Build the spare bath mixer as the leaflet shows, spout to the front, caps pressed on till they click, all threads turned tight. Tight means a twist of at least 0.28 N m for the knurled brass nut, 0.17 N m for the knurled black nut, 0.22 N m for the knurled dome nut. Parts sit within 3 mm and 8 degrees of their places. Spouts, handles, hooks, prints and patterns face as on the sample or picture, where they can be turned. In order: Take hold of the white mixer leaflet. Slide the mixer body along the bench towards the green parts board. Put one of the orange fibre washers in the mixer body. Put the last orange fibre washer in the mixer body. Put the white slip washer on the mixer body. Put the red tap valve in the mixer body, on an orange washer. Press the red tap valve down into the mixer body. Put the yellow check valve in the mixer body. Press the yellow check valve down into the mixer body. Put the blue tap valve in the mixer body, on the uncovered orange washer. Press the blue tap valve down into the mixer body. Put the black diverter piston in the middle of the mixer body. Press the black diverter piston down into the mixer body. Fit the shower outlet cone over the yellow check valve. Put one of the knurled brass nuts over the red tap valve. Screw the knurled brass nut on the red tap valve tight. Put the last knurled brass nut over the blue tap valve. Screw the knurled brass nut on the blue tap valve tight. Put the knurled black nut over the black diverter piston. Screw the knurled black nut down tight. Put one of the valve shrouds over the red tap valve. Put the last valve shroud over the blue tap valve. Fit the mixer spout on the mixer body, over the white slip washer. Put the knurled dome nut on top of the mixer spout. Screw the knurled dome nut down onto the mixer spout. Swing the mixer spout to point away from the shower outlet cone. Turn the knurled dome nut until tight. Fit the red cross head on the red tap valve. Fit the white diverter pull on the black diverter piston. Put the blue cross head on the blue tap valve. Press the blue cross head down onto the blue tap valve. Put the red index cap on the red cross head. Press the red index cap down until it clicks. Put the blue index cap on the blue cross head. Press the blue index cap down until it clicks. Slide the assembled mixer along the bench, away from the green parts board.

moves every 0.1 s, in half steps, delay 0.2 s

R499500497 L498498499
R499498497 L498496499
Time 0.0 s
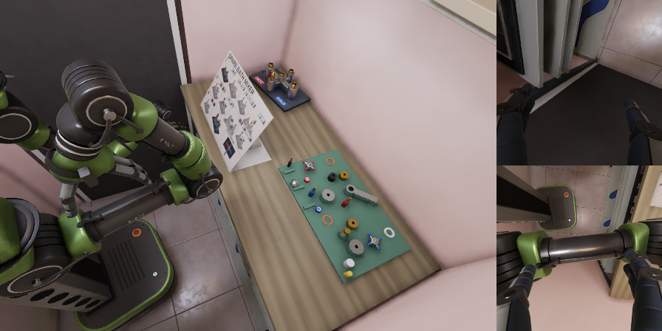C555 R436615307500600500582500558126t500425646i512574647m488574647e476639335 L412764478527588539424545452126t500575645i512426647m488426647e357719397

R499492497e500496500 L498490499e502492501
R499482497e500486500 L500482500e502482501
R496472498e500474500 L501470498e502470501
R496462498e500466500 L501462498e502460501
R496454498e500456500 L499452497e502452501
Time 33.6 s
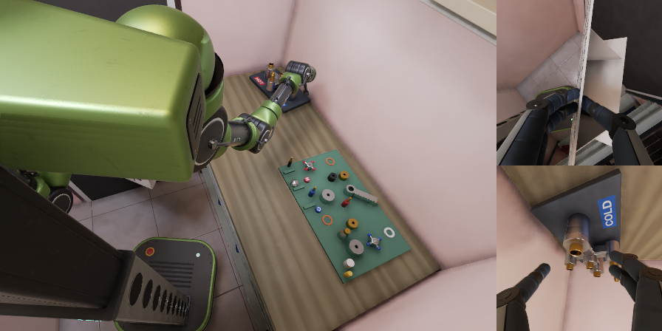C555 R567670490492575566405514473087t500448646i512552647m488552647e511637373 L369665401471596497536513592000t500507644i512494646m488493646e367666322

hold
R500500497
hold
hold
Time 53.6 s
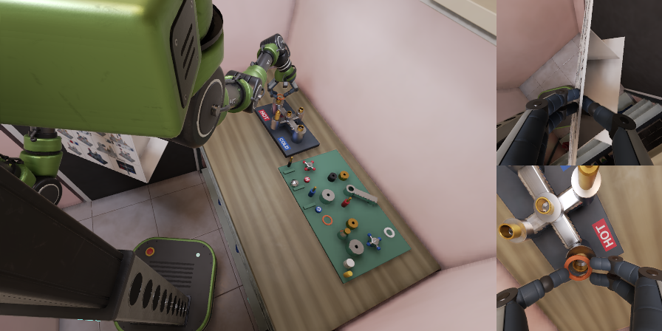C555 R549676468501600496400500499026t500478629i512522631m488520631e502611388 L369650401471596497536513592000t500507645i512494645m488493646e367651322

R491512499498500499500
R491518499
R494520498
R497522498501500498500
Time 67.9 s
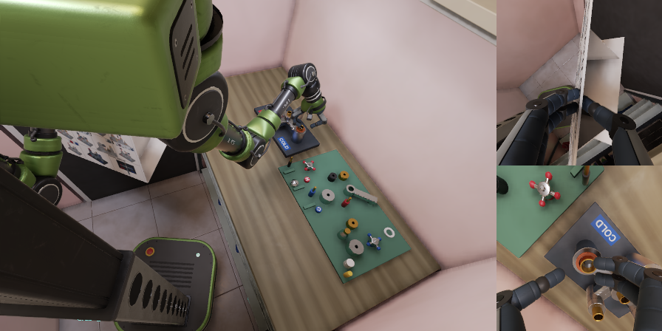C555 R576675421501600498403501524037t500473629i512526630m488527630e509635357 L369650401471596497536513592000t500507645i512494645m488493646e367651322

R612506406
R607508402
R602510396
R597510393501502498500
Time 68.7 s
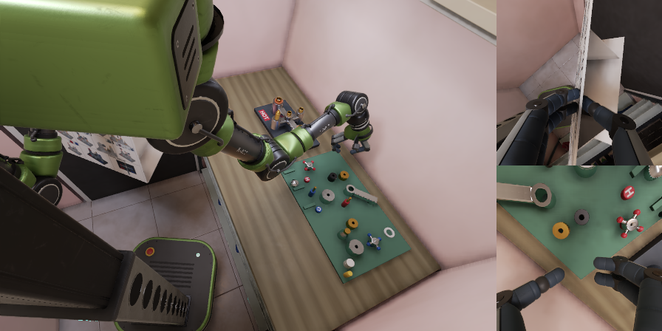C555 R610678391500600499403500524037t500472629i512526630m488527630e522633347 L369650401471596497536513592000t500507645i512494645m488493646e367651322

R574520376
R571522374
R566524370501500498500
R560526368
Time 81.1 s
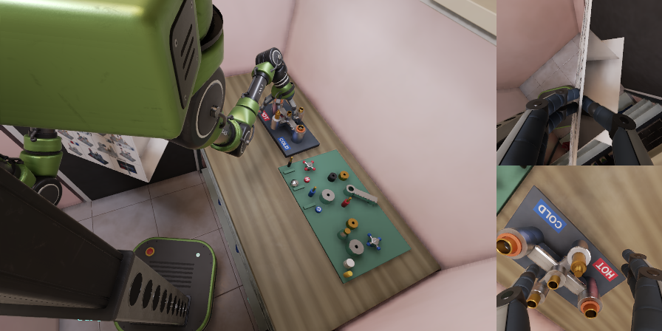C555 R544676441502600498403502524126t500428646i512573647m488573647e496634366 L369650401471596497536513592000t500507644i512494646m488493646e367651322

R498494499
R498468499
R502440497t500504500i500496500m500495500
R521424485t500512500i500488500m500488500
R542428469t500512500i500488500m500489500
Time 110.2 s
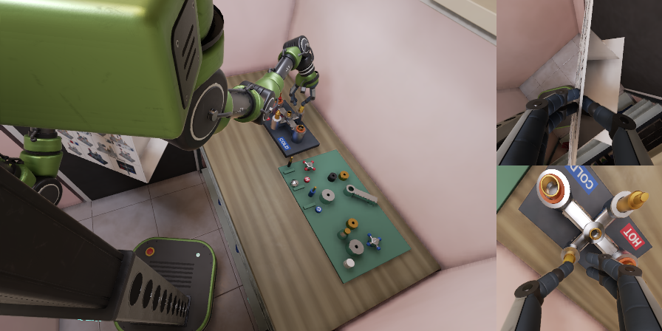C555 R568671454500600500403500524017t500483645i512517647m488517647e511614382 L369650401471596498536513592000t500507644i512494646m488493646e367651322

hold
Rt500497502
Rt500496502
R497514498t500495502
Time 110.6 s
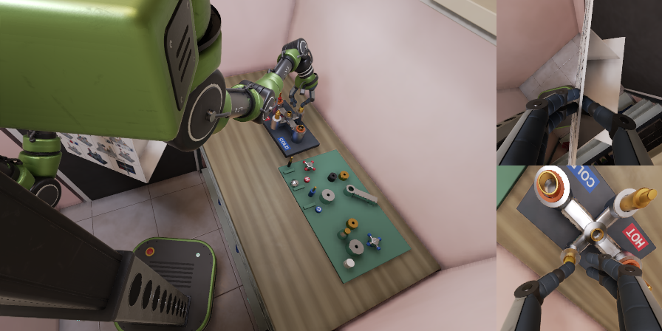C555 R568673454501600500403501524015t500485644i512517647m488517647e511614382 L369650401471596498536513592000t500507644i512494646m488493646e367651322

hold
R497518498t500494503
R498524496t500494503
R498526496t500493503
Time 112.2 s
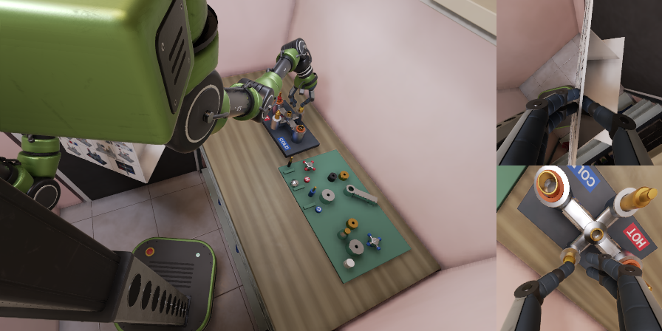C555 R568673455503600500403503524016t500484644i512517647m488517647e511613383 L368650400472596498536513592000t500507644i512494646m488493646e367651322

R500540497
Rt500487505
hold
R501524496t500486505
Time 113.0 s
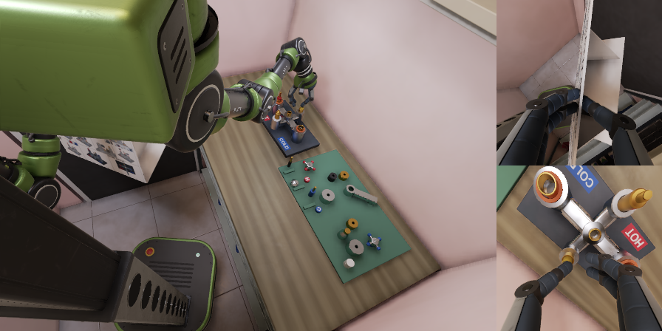C555 R567672455502600500403502524021t500479648i512517647m488517647e511614382 L368650401471596498536513592000t500507644i512494646m488493646e367651322

R545474370502520501500t500507497
R543484358500522500500t500511497
R538492358500524500500
R533500359499524502500
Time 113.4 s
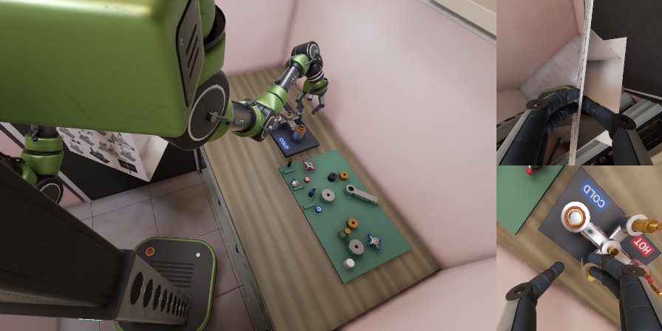C555 R575668439500600500406500533033t500471647i512521647m488521647e512623373 L369650401471596498536513592000t500507644i512494646m488493646e367651322

R529504358499526502500
R522508356497526500500t500501500
R516510354498526499500
R508512353498524499500
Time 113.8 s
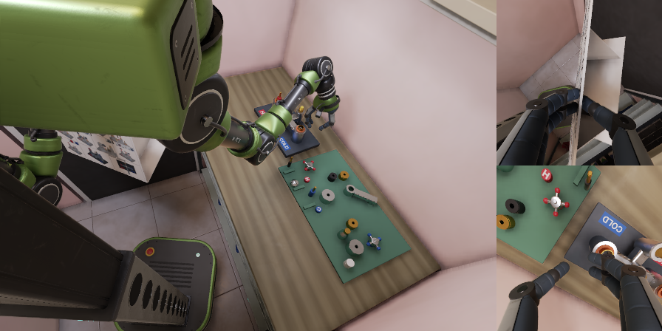C555 R580668415500600501411500546027t500477646i512521647m488521647e512632359 L369650401471596497536513592000t500507644i512494646m488493646e367651322

R501516355500524500500
R494520355500526500500
R487526357500526500500
R481530358498528499500
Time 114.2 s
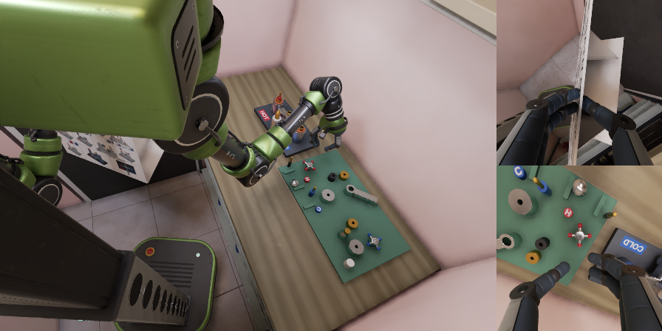C555 R582670391500600501419500558027t500477646i512521647m488521647e508640346 L369650401471596497536513592000t500507644i512494646m488493646e367651322

R475534361497528500500
R470536375497526500500
R472536399499520502500
R479530430500514500500
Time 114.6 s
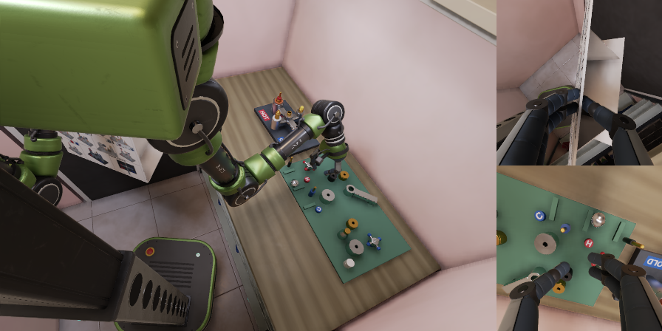C555 R579676368500600500429500570027t500477646i512521647m488521647e501646333 L369650401471596497536513592000t500507644i512494646m488493646e367651322

R488518462
hold
hold
hold
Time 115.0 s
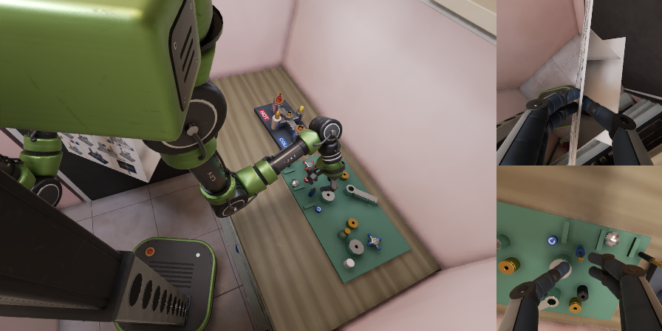C555 R576680357500600500435500576027t500477646i512521647m488521647e494649326 L369650401471596497536513592000t500507644i512494646m488493646e367651322

hold
hold
hold
hold
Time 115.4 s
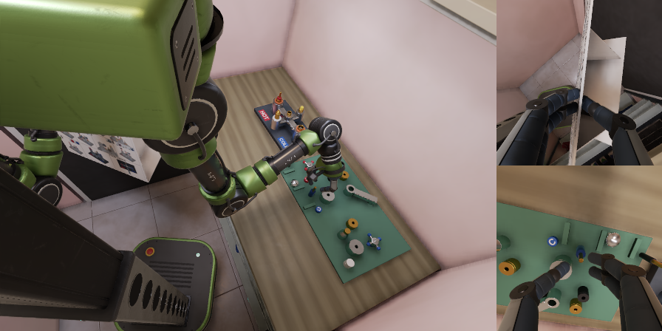C555 R576681357500600500435500576027t500477646i512521647m488521647e494649326 L369650401471596497536513592000t500507644i512494646m488493646e367651322

hold
R500510500
R499524502
R499538502
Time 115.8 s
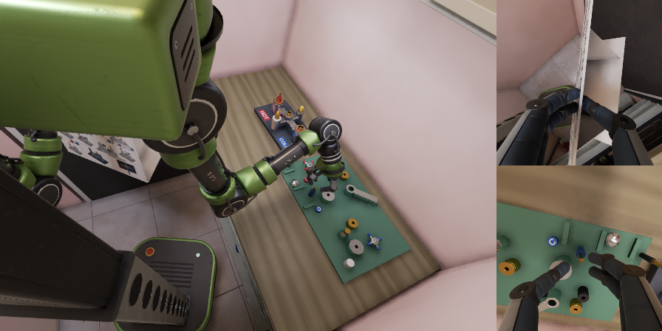C555 R576681357500600500435500576027t500477646i512521647m488521647e494649326 L369650401471596497536513592000t500507644i512494646m488493646e367651322

R498544499
R498548499
R498548499
R498542499
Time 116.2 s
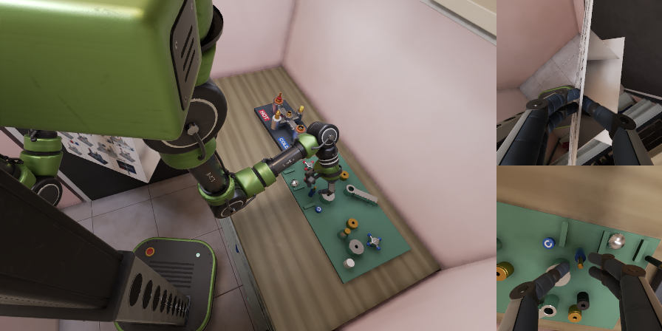C555 R576688357500600500435500576027t500477646i512521647m488521647e493649325 L369650401471596497536513592000t500507644i512494646m488493646e367651322

R498534499
hold
hold
R498502496
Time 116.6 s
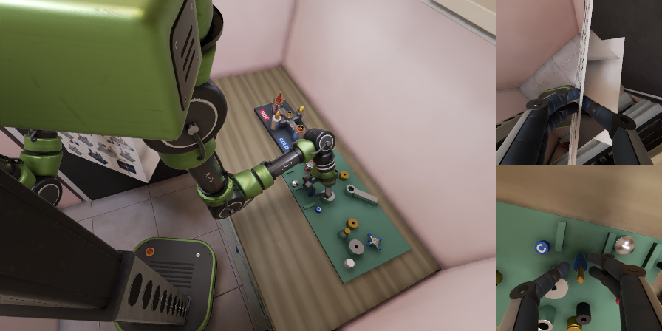C555 R576694357500600500435500576027t500477646i512521647m488521647e492649325 L369650401471596497536513592000t500507644i512494646m488493646e367651322

hold
Rt500506500i500494500m500495500
R498498499
Rt500506500i500494500m500495500
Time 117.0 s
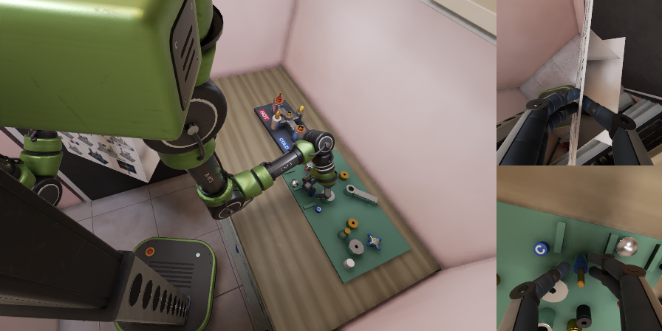C555 R576695357500600500435500576026t500478646i512521647m488521647e492649325 L369650401471596497536513592000t500507644i512494646m488493646e367651322

Rt500506500i500494500m500495500
Rt500506500i500494500m500495500
Rt500501500i500499500m500495500
Rt500504498i500496498m500497499
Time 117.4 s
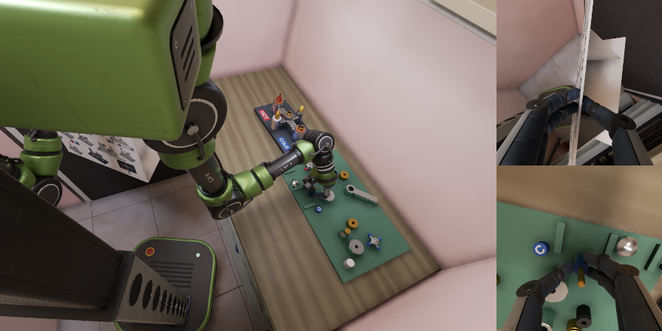C555 R576694357500600500435500576012t500485646i512514648m488515647e492649325 L369650401471596497536513592000t500507644i512494646m488493646e367651322

Rt500510495i500491496m500494497
Rt500515493i500488495m500491495
Rt500511495i500490496m500492496
Rt500510496m500492497
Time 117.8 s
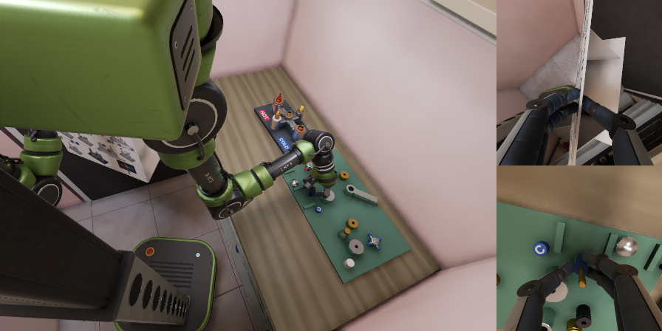C555 R576695357500600500435500576010t500486645i512513647m488514647e492649325 L369650401471596497536513592000t500507644i512494646m488493646e367651322

hold
hold
R500470500
R501442508500498500500
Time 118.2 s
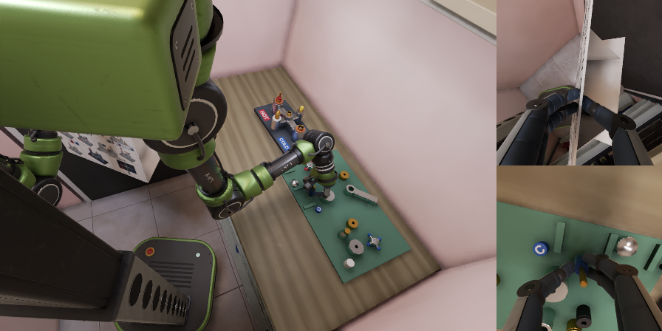C555 R576695357500600500435500576010t500487645i512513647m488514646e492649325 L369650401471596497536513592000t500507644i512494646m488493646e367651322

R506422536500494500500
R510420569500488503500
R511426597500484503500t500512496i500489496m500491497
R510434613502482504500t500513495i500487495m500489496
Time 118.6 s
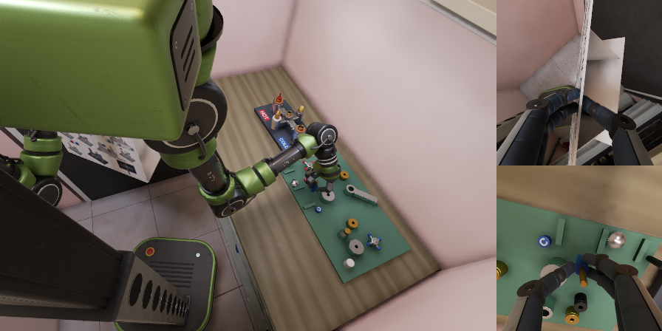C555 R577685362500600500433500574010t500487645i512513647m488514646e495648328 L369650401471596498536513592000t500507644i512494646m488493646e367651322

R504442621502480504500t500514494
R499446625502480504500
R492452627502480504500
R486456628503482502500i500486494
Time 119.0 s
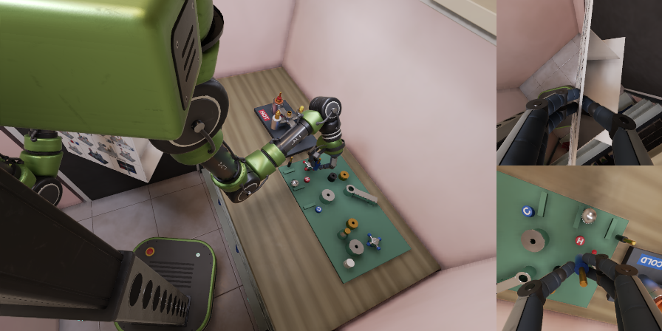C555 R579676379498600500426498567009t500487645i512513647m488513646e502645336 L369650401471596497536513592000t500507644i512494646m488493646e367651322

R479464628503482502500
R474470629503482502500
R466478629500480503500
R463484624500482503500
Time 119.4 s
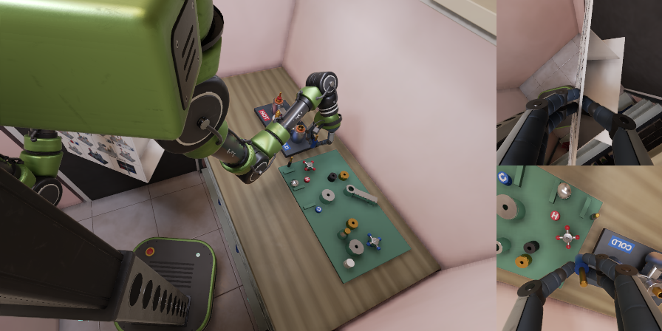C555 R576669404496600501418496558009t500487645i512513647m488513646e509638351 L369650401471596497536513592000t500507644i512494646m488493646e367651322

R465494603502484501500
R471504578502488501500
R481506543
R489502519
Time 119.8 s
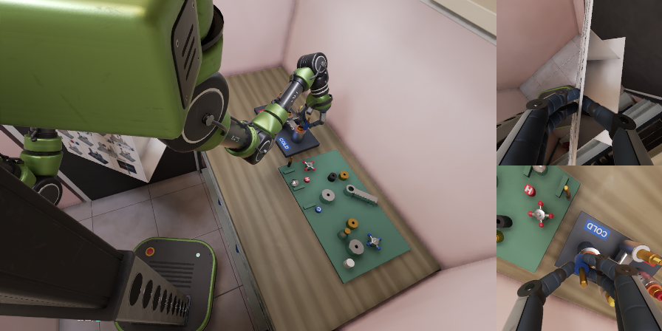C555 R571667421495600500414495550009t500487645i512513647m488513646e510633360 L369650401471596497536513592000t500507644i512494646m488493646e367651322

hold
R498498499
hold
R500498497502500501500
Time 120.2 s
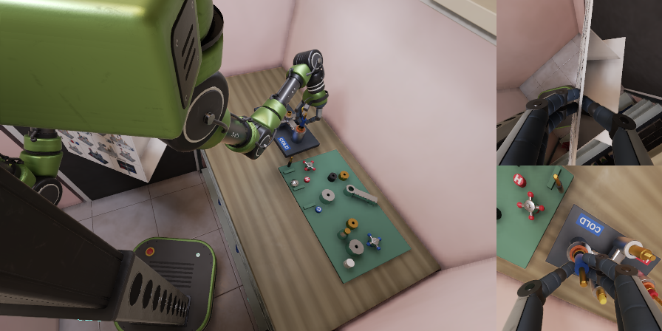C555 R569668425494600500413495548009t500487645i512513647m488513646e509631363 L369650401471596498536513592000t500507644i512494646m488493646e367651322

hold
hold
hold
hold
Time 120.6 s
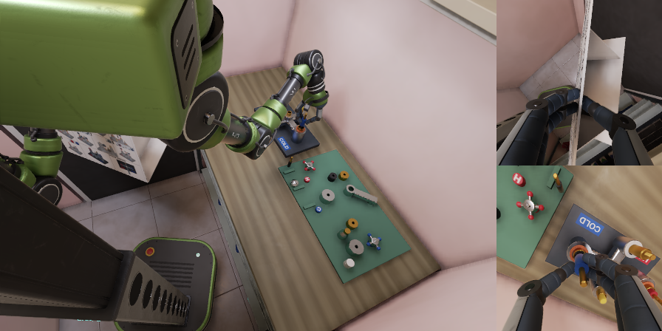C555 R569668425494600501413494548009t500487645i512513647m488513646e510631363 L369650401471596497536513592000t500507644i512494646m488493646e367651322

hold
hold
hold
hold
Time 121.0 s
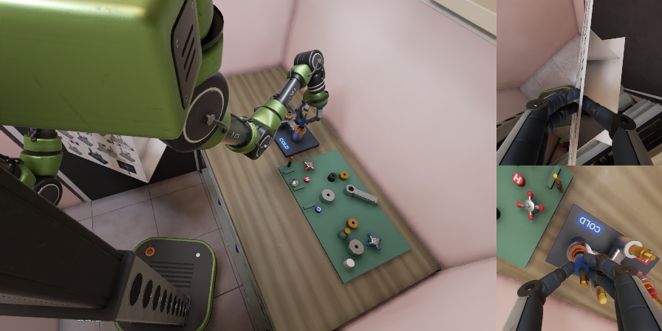C555 R569668425494600501413494548009t500487645i512513647m488513646e510631363 L369650401471596497536513592000t500507644i512494646m488493646e367651322

R497506498
R497514498
R498522496
R500522497
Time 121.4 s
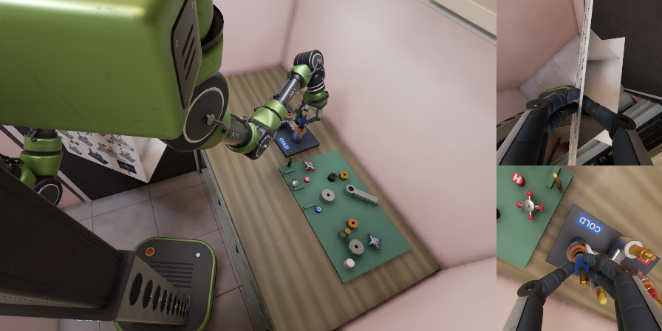C555 R569669425494600501413494548009t500487645i512513647m488513646e510631363 L369650401471596497536513592000t500507644i512494646m488493646e367651322

R500516497
hold
hold
hold
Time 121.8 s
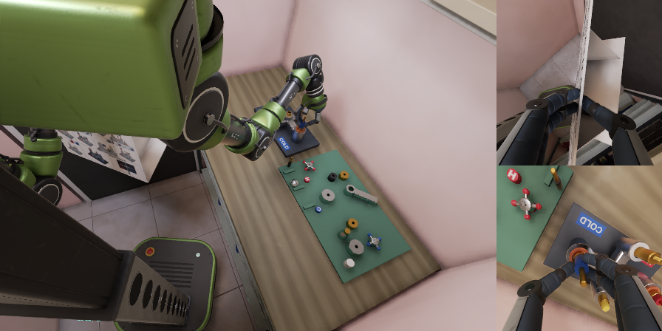C555 R569672425494600501413494548009t500487645i512513647m488513646e509632362 L369650401471596497536513592000t500507644i512494646m488493646e367651322

hold
R497506498
R497514498
R497522498
R498524496t500510496i500490496m500491497
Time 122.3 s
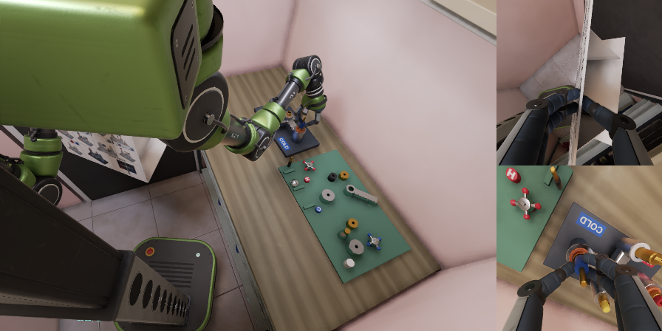C555 R569673425494600501413494548009t500487645i512513647m488513646e509632362 L369650401471596497536513592000t500507644i512494646m488493646e367651322

Rt500503499i500496499m500497499
R500512497t500499500i500501500m500501500
Rt500498499i500503500m500503500
R500510497t500498500i500504501m500504501
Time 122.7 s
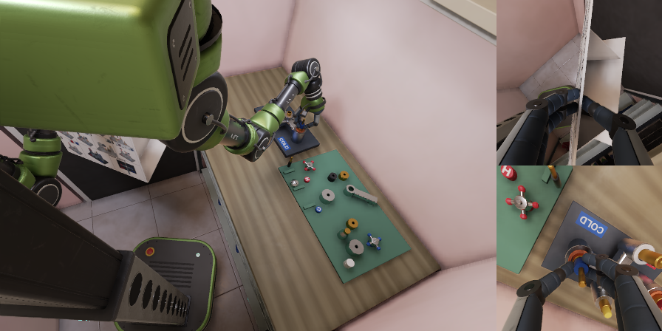C555 R569675425494600502413494548011t500485645i512513646m488513646e509632362 L369650401471596498536513592000t500507644i512494646m488493646e367651322

Rt500498500i500505501m500505501
Rt500498500i500506501m500506501
Ri500506502m500506502
R497504498i500507502m500507502
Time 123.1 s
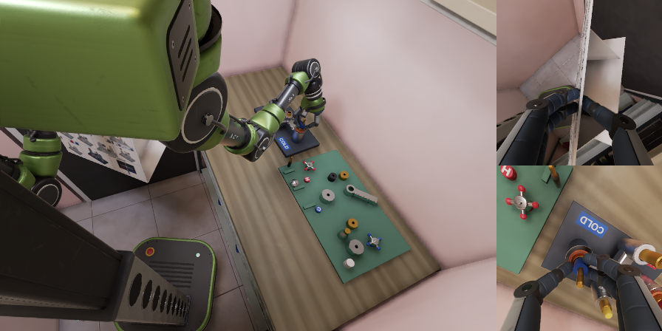C555 R569676425494600501413494548015t500483645i512514645m488514645e509632362 L369650401471596498536513592000t500507644i512494646m488493646e367651322

R492488501500500497500i500507503m500507503
R486466505499500494500i500508503m500508503
R486438505499500492500i500503501m500504501
R489418502499500492500i500499499m500498499
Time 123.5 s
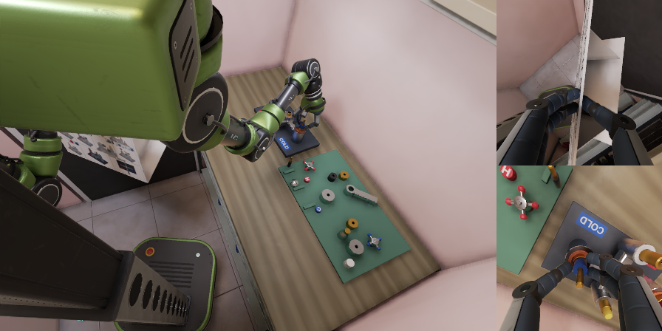C555 R569675425495600501413495548022t500481645i512521648m488521647e508632362 L369650401471596497536513592000t500507644i512494646m488493646e367651322

R493418500499500492500i500498499
R494428498497500493500t500499500i500498499
R497452498
hold
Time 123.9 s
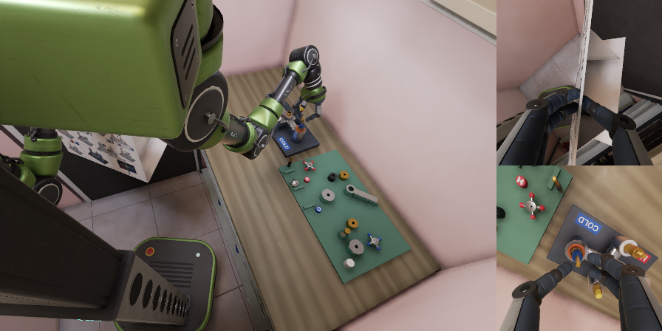C555 R567663426499600501412499548022t500481645i512520647m488520646e508632363 L369650401471596497536513592000t500507644i512494646m488493646e367651322

hold
hold
R500498497
hold
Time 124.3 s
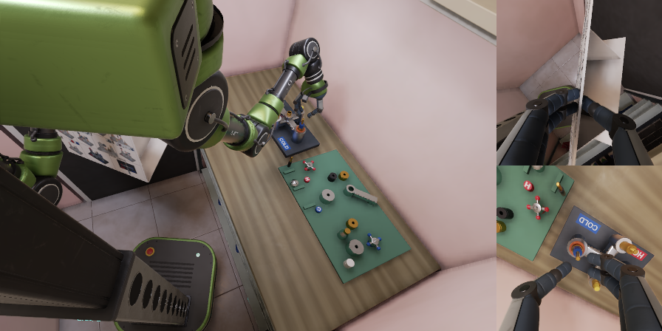C555 R567659426500600500413500548022t500480645i512519647m488519646e508631365 L369650401471596497536513592000t500507644i512494646m488493646e367651322

hold
R483498507
R468500514503500500500
R468504514
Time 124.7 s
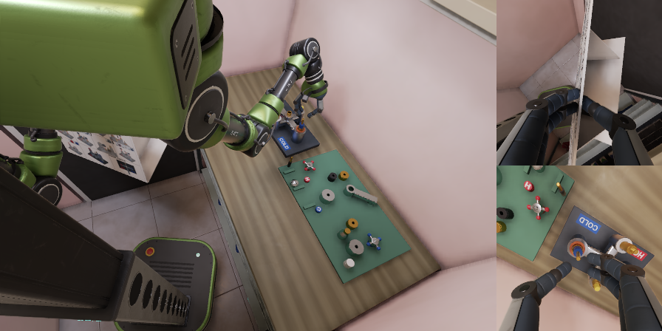C555 R567659426500600499413500549022t500480645i512519647m488519646e508631365 L369650401471596497536513592000t500507644i512494646m488493646e367651322

R480508508
R492516501
R498522496
R501528496
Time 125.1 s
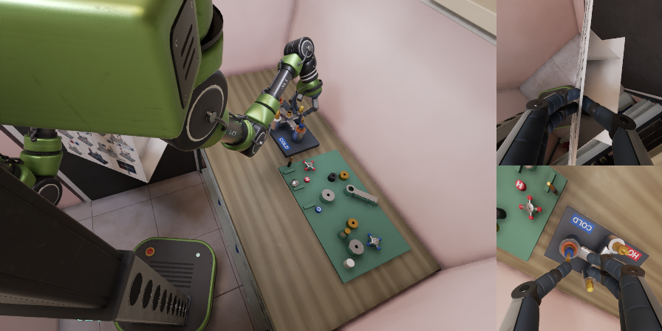C555 R563660428500600501413500548022t500480645i512519647m488519646e506631365 L369650401471596497536513592000t500507644i512494646m488493646e367651322

R504528495
R505528496
R506526495
R504518495t500499501
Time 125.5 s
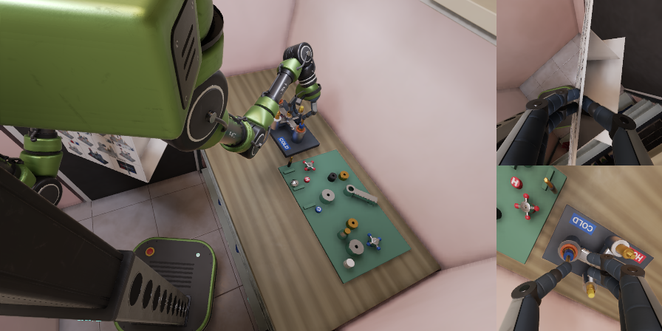C555 R564665428500600500413500548022t500481645i512519647m488519646e506632364 L369650401471596498536513592000t500507644i512494646m488493646e367651322

hold
R500514497
Rt500496502
Rt500495503
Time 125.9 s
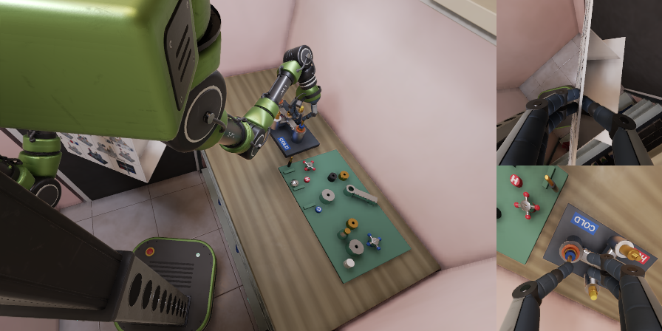C555 R565666427501600501413501549019t500483644i512519647m488519646e506632364 L369650401471596498536513592000t500507644i512494646m488493646e367651322

Rt500494503
hold
Rt500493503
R498506496t500497501i500499500
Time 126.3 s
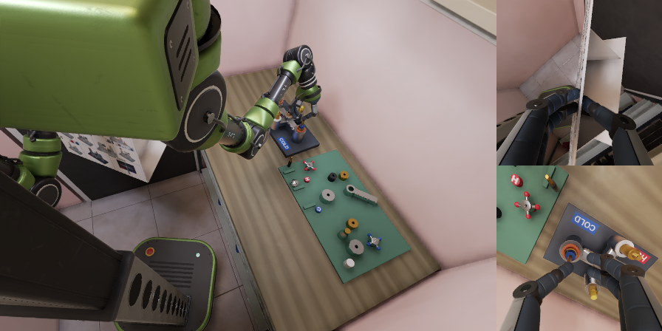C555 R565666428502600501413501549019t500483644i512519647m488519646e506632364 L369650401471596498536513592000t500507644i512494646m488493646e367651322

R500486493t500503499i500496499m500496499
R498472482t500509497i500492498m500492498
R498470459t500513495i500489496m500489496
R493484431t500496502i500502501m500501501
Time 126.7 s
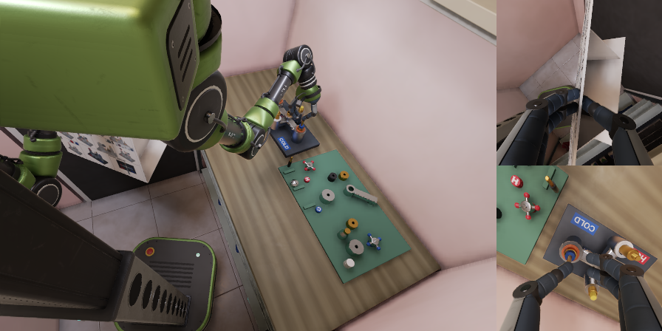C555 R564665427501600500413501548016t500484644i512517646m488517646e506632364 L369650401471596497536513592000t500507644i512494646m488493646e367651322

R487508405i500505502m500505502
R482528391
R480542387
R478554390
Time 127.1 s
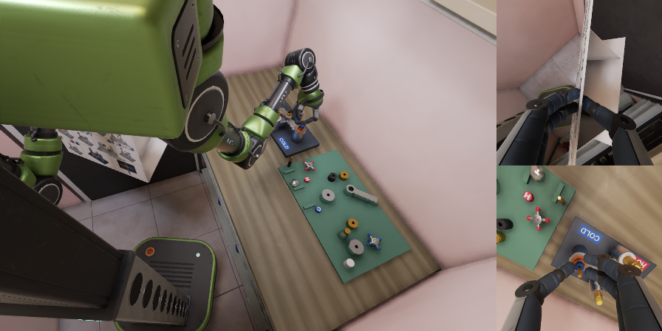C555 R564664416501600501413500548015t500484645i512516646m488515646e504636358 L369650401471596497536513592000t500507644i512494646m488493646e367651322

R476560396
R473562407
R478558425
R483546448
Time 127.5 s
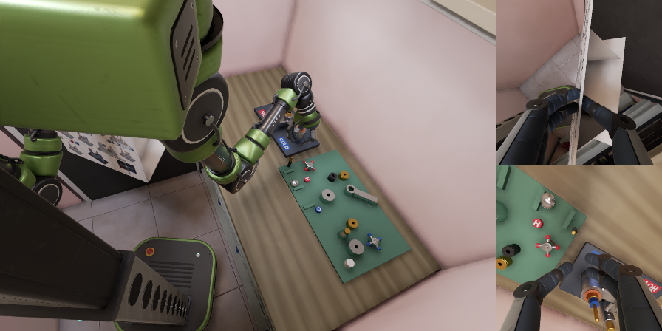C555 R560673399500600501413500548018t500482645i512517646m488517646e497645343 L369650401471596497536513592000t500507644i512494646m488493646e367651322

R491528471
hold
hold
hold
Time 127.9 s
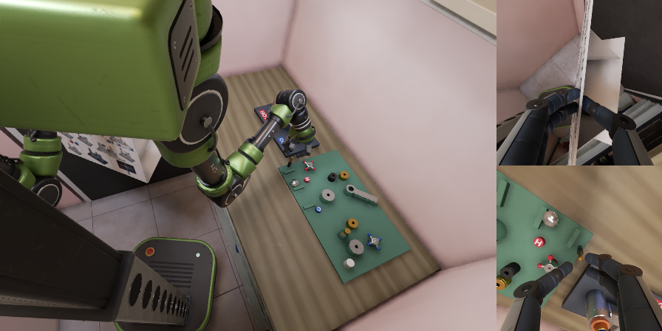C555 R558680390500600501413500549018t500482645i512517646m488517646e491648333 L369650401471596497536513592000t500507644i512494646m488493646e367651322

hold
hold
hold
hold
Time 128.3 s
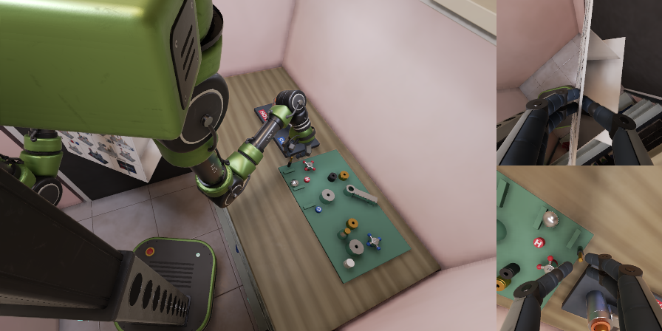C555 R558680390500600501413500548018t500482645i512517646m488517646e491648333 L369650401471596497536513592000t500507644i512494646m488493646e367651322

hold
hold
R501512498
R501524498499500502500
R501540498
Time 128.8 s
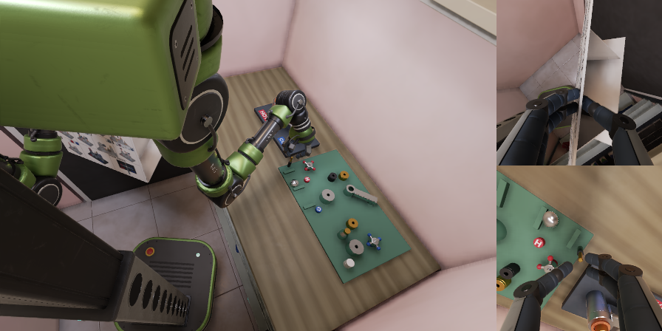C555 R558681390500600501413500548018t500482645i512517646m488517646e491648333 L369650401471596497536513592000t500507644i512494646m488493646e367651322

R498546499
R498550499
R497550498
R498544496
